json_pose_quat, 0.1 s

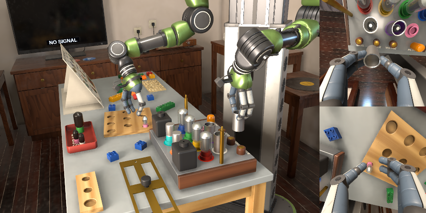R 312 -350 92, 0 0 -100, -25 -97 0, 28, tips 0 -23 146, 12 22 146, -12 22 146. L 329 73 163, 0 0 -100, -67 -74 0, 27, tips 0 23 145, 12 -21 146, -12 -22 145. Base. Camera 1225 349 570, -78 -50 -38, -52 85 -6
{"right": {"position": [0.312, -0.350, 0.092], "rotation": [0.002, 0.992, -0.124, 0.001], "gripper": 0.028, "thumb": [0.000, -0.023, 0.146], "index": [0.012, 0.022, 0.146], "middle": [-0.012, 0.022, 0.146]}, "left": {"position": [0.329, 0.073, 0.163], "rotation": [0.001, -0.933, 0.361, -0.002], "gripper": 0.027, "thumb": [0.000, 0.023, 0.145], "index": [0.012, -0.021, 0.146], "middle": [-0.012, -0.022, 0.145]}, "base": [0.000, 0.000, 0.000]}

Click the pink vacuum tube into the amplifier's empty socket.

{"right": {"position": [0.281, -0.324, 0.091], "rotation": [-0.002, 0.998, -0.066, -0.001], "middle": [-0.012, 0.023, 0.146]}, "left": {"gripper": 0.012, "thumb": [0.000, -0.009, 0.130], "index": [0.012, 0.007, 0.132], "middle": [-0.012, 0.006, 0.132]}}
